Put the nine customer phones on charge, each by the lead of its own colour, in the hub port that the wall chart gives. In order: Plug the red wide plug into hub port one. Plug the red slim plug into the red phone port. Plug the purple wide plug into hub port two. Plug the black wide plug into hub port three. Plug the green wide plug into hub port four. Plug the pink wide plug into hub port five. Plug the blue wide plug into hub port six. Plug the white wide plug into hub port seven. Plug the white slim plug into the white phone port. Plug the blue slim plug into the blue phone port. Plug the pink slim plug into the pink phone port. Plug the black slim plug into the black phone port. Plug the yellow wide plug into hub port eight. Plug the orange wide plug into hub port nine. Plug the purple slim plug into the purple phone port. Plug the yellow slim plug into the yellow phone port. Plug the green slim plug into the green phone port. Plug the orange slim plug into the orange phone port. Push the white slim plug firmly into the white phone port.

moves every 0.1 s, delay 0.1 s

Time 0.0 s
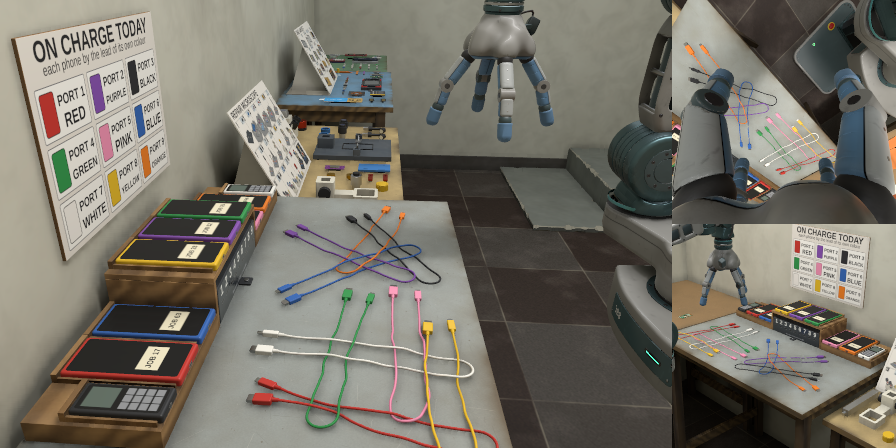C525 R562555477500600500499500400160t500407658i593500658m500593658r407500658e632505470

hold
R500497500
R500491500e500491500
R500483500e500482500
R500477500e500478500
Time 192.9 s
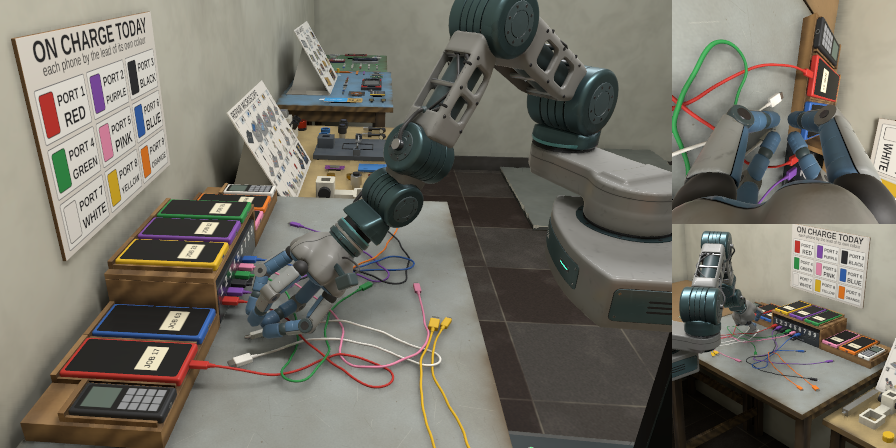C525 R472618423427563473437454563022t500479658i520500657m500520657r480500657e554517461

R488505484500498500500e493510494
R492504488500498500500e494508495
R495505492
R497505496
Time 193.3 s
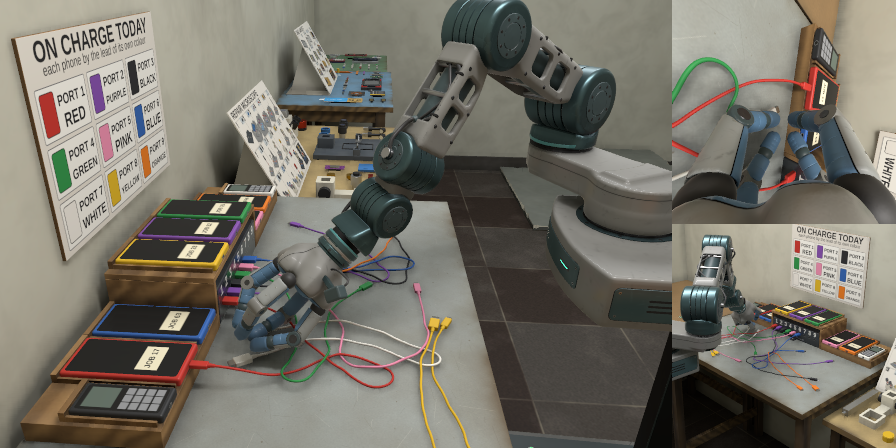C525 R468620417428563471435454561022t500479658i520500657m500520657r480500657e552521458

R498507498
R499507499
R500507500
R500506500t500505500i495500500m500496500r505500500
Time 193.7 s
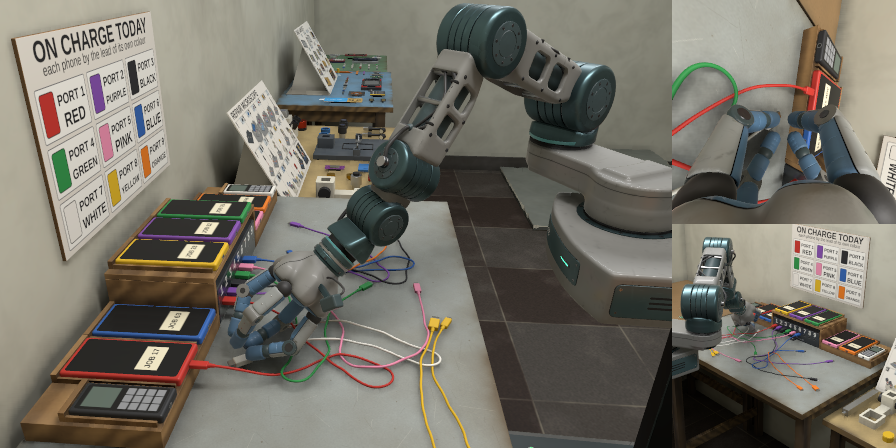C525 R467622416428563470435454561022t500479658i520500657m500520657r480500657e550523457

R500504500
Rt500505500i495500500m500496500
R500502500t500501500i495500500m500495500r506500500
R500503500i495500500r507500499
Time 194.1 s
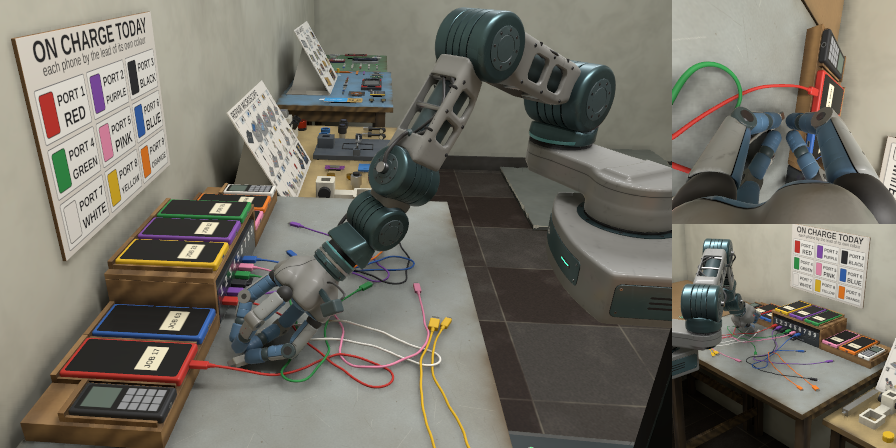C525 R467624416428562470435454561016t500482658i516500657m500517657r482500658e549524456

Rt500500499i495500500m500495500
Ri495500500m500495500r508500499
Ri495500500m500495500r501500499
Ri494500500m500495500
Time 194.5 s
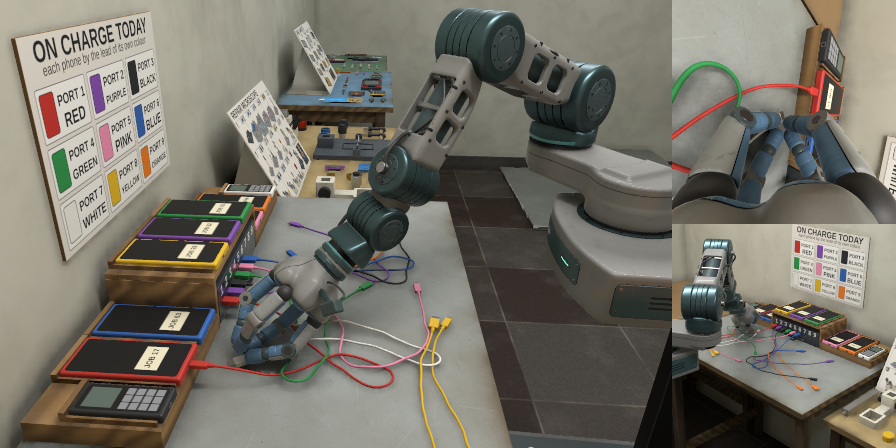C525 R467624416428562470436454561012t500481658i511500658m500513658r486500658e549524457

R501501500m500494499r500500499
R501497500t500510495i485500491m500485491r516500492
R501492500t500519489i472500479m500472480r529500482
R500486500t500523487i467500474m500467475r534500477
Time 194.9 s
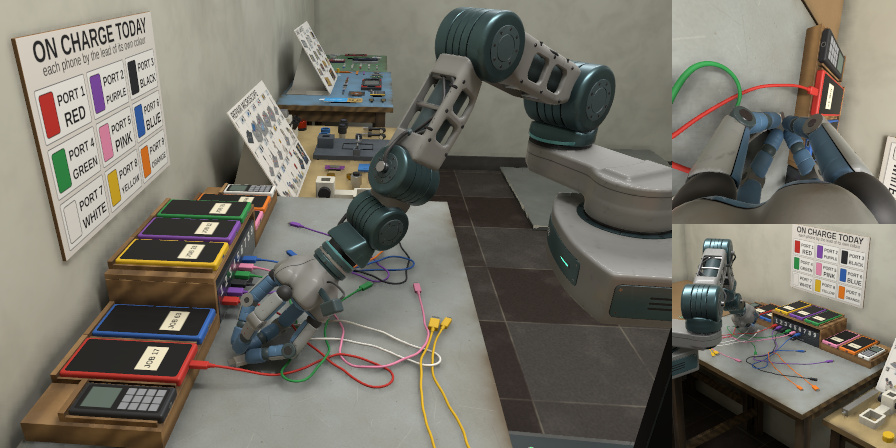C525 R467623416428563470435454561011t500481658i509500659m500511659r486500658e550524457

R500483500t500519490i476500483m500475483r525500484
R500483500t500515493i484500489m500482489r516500491
R500488500
hold
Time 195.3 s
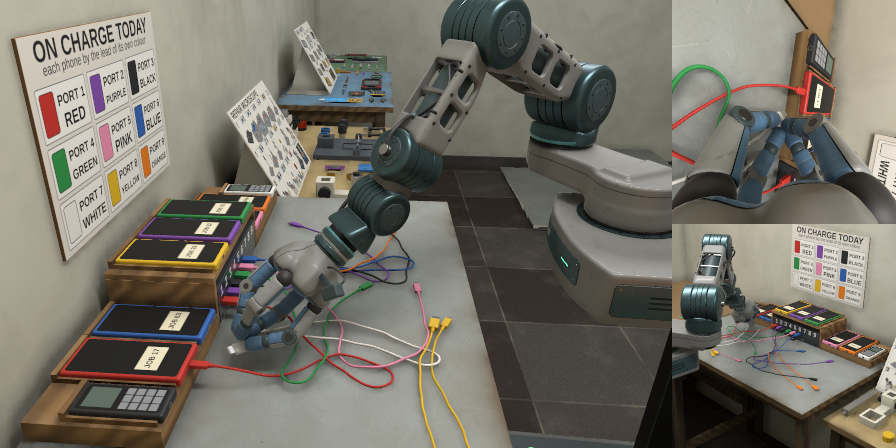C525 R467617416428562470435454561012t500480658i508500657m500510658r491500656e552519458

hold
R499500500
hold
hold
hold
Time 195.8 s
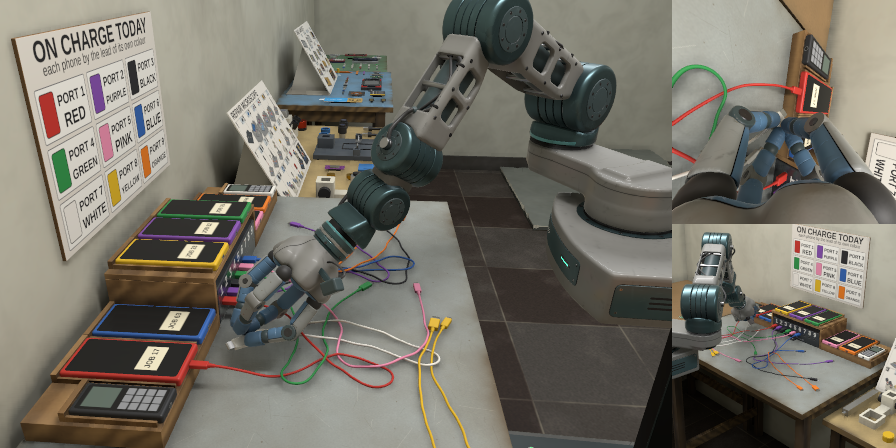C525 R467616416428563470435454561012t500480658i508500657m500511658r491500656e552518458

hold
hold
R508494510499503499500
R516488520498506497500
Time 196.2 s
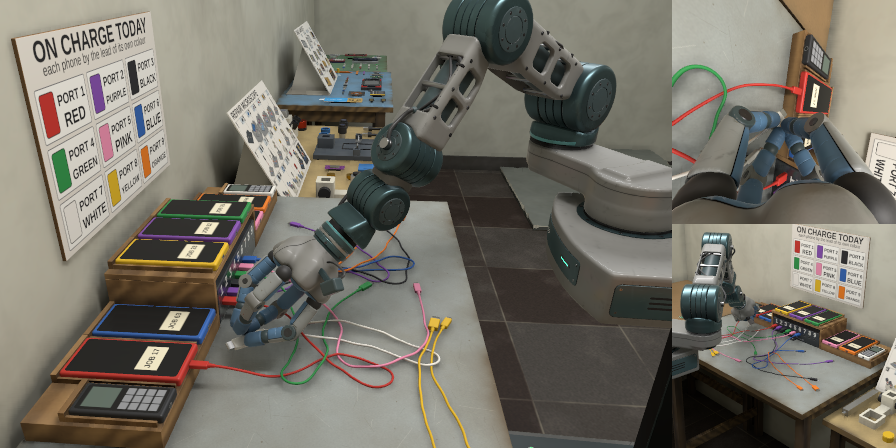C525 R467616416428563470435454561012t500480658i508500657m500511658r491500656e552518458

R523483530497509496500
R524483537497511495500t500517491i479500487m500478486r519500488
R522486543496513494500t500520490i476500484m500474483r523500485e525480522
R517490548495514493500t500522488i473500481m500471480r526500482
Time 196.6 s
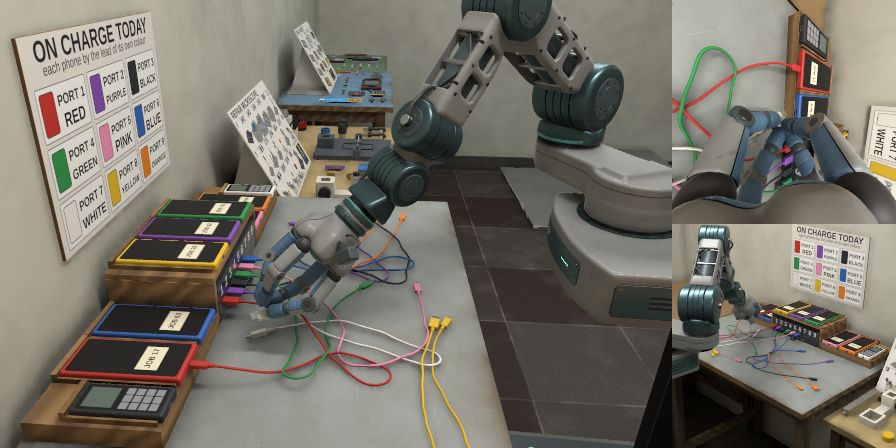C525 R475609428428565477441460570012t500480658i508500657m500511658r491500656e560510464

R512495551494515493500t500525486i470500477m500468476r529500479
R506498552493515494500t500527484i467500474m500465473r531500476
R502502552493515495500t500528483i466500472m500464471r532500474
R499504553494515495500t500526485i469500476m500467475r529500478
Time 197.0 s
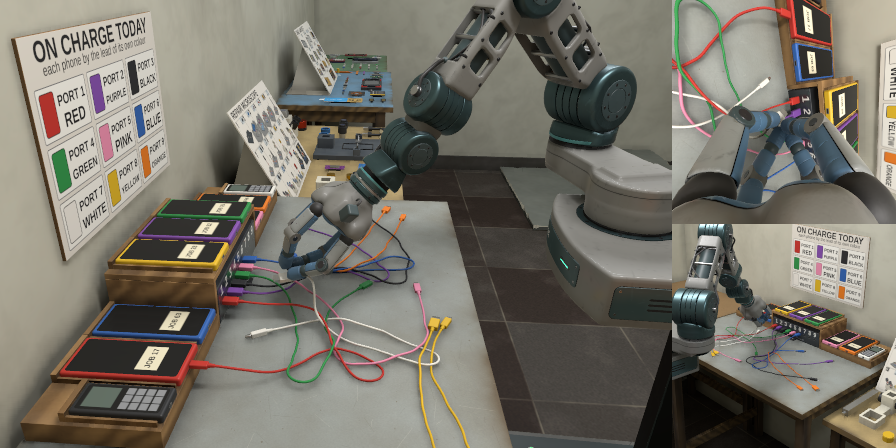C525 R481607449430570486455472585011t500480658i507500657m500510658r492500656e567504475

R494508552493514495500t500525485i470500477m500468476r528500479
R489512550493513496500t500522488i474500481m500471480r525500483e492510524
R484516546494512497500t500517492i481500488m500479487r517500490e487515521
R481518540495510498500t500516492i482500488m500480487r516500490e483516519
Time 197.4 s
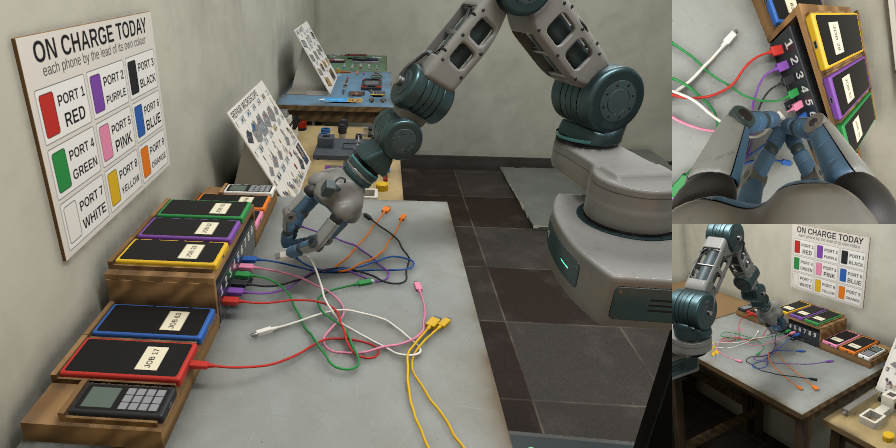C525 R479610472433574493472484595012t500480658i507500657m500510658r493500655e566505485

R481516532496508499500t500519490i478500485m500476484r520500487e483515516
R485513523497506499500t500521488i475500482m500472481r523500484e487514512
R493506513498503500500t500520489i476500483m500474482r522500485
Rt500515493i484500490m500481489r515500491
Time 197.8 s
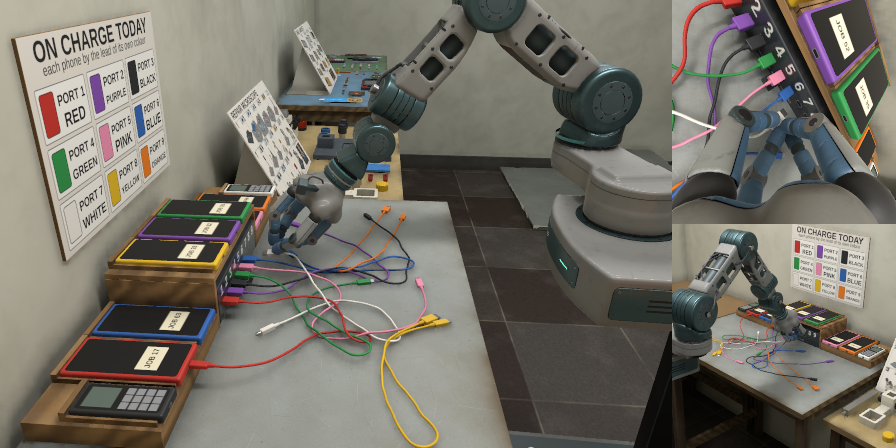C525 R471617486434575497484491598012t500480658i507500657m500511658r492500656e559512492

hold
hold
hold
hold
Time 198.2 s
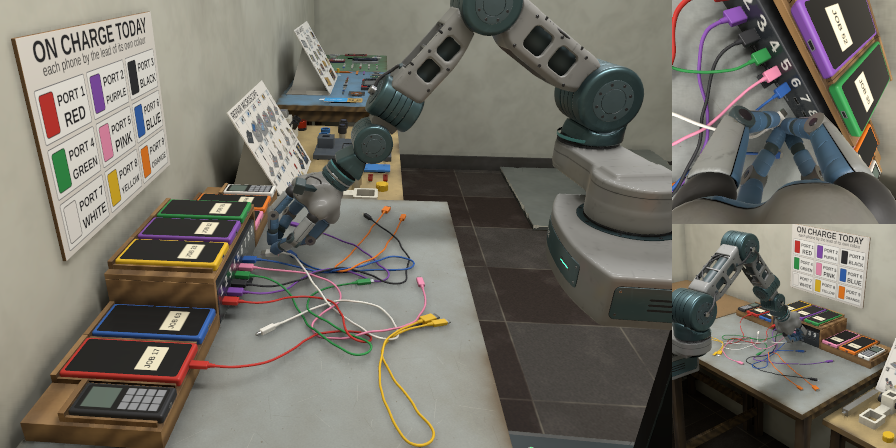C525 R471618487434575496485492599012t500480658i507500657m500511658r492500656e559512493

R491501501496502503500
R484502501493503505500
R484502501494503504500t500516492i482500488m500479487r517500490
R488500501496502502500t500515493i483500490m500481489r515500491
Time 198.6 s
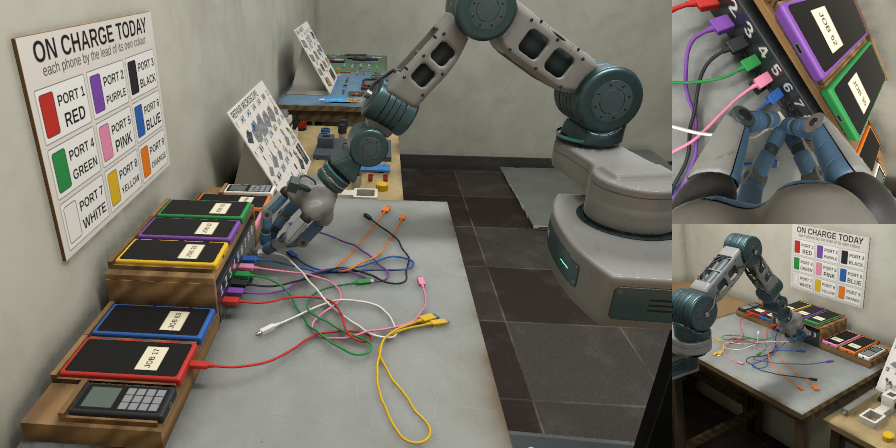C525 R467618488430572494488497599012t500480658i507500657m500511658r492500656e557514494

R492499500i484500490
hold
R499500500500500501500
R498500500t500516492i482500488m500479487r517500490
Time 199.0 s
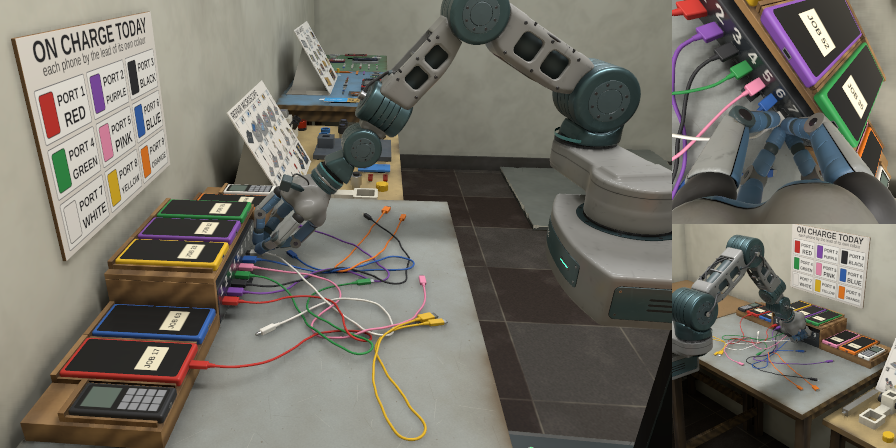C525 R464618488429571493489499599012t500480658i508500657m500511658r492500656e555516495

Rt500515493i484500490m500481489r515500491
R497500500t500517491i480500487m500477486r518500488
R497499500t500520490i477500484m500474483r522500486
R496499500t500522488i473500481m500471480r525500483
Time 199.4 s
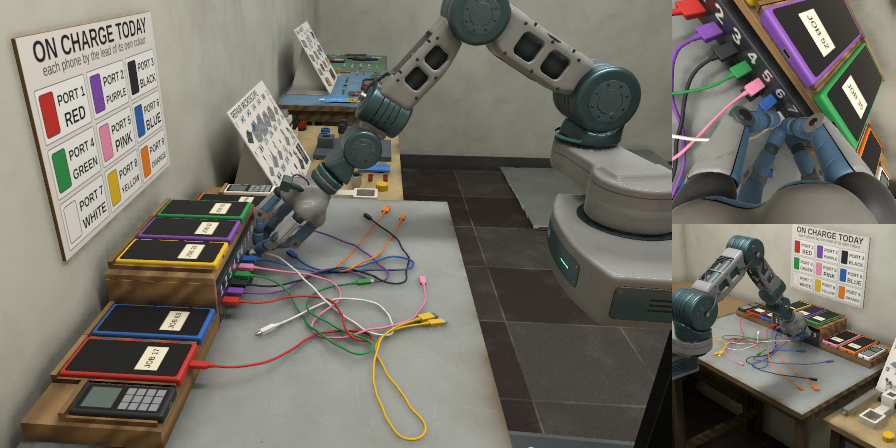C525 R464618488429570493489499599012t500480658i507500657m500511658r492500656e555516495

Rt500525485i470500477m500467476r528500479
Rt500527484i468500474m500465473r531500476
Rt500528483i466500473m500463471r532500475
hold
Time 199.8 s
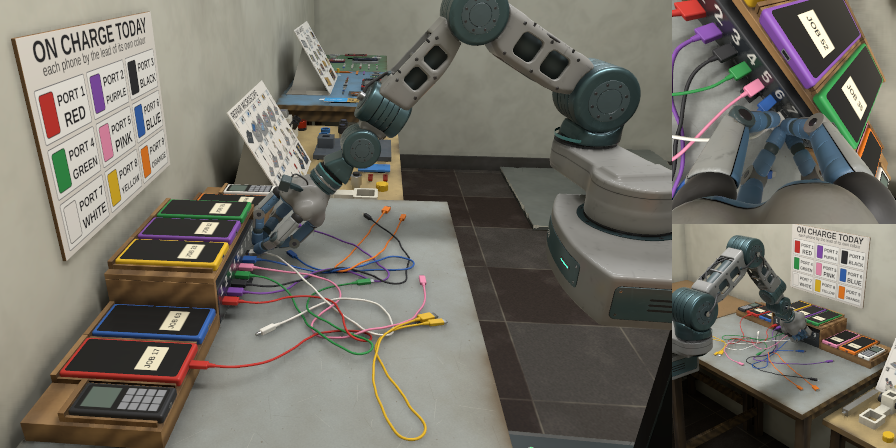C525 R463618488429570493489500599012t500480658i507500656m500511658r493500655e555516495

Ri467500473
R497500501
hold
hold
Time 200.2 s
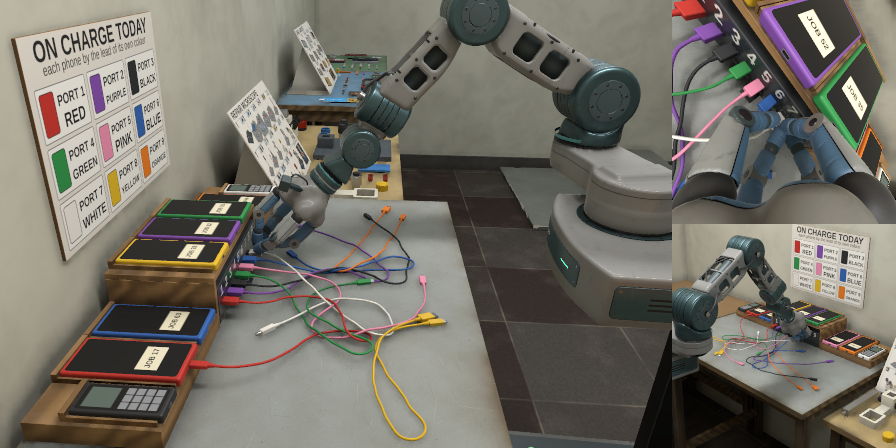C525 R463618488429570493489500599011t500480658i507500656m500511658r493500655e555516495

R496499501
R494499501
hold
R493499501
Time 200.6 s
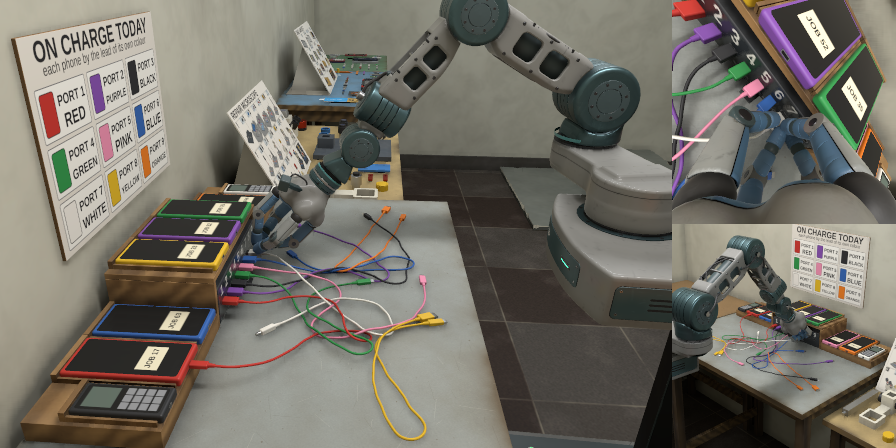C525 R463618488430571493489500599011t500480658i507500656m500511658r493500655e554516495

hold
hold
hold
R493500501
R492500501
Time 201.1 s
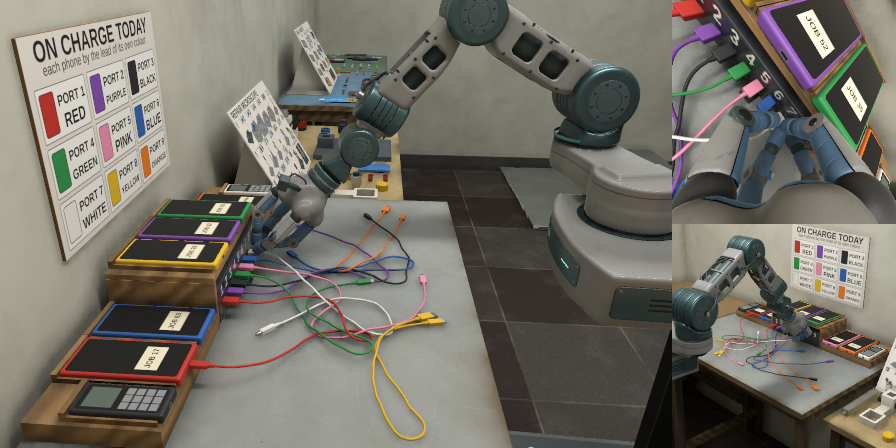C525 R463618488430571492489500599012t500480658i507500656m500511658r493500655e554517495

R492499501
hold
hold
hold
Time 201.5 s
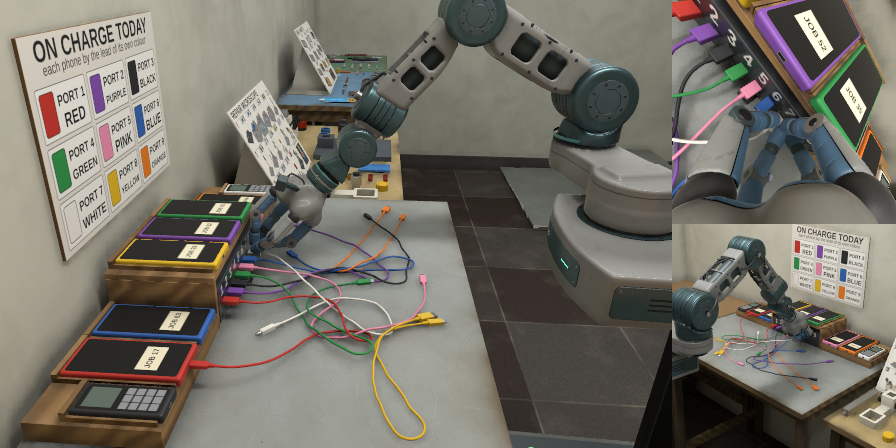C525 R462618488430571492489500599012t500480658i507500656m500511658r493500655e554517495

hold
hold
R498500500
R499500500
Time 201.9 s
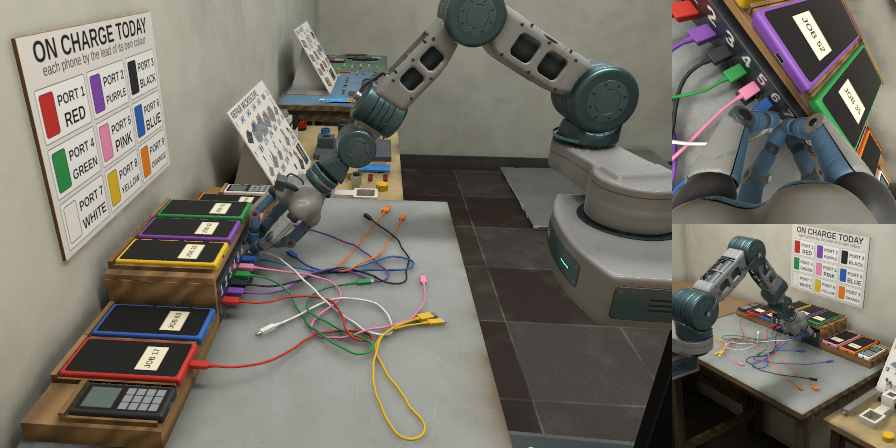C525 R461618488429570493489500599012t500480658i507500656m500511658r493500655e554517495

hold
R499500500
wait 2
R499499500500500501500t500525485i471500477m500468475r527500479
R499499499500500502500t500512492i490500490m500486488r509500491
R499497499500500504500t500497498i514500499m500510498r486500500
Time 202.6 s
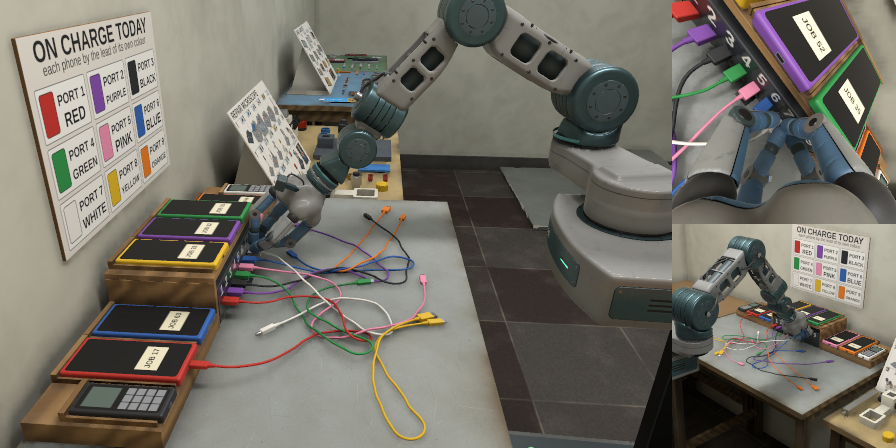C525 R462618488429570493489499599012t500480658i507500656m500511658r493500655e554517495

R500496498501500506500t500491499i523500501m500518500r478500502
R501495498501500507500t500489501i521500503r476500504
R501495498501500507500t500492501i518500504r485500503
R501496498505498504500i516500504r495500501
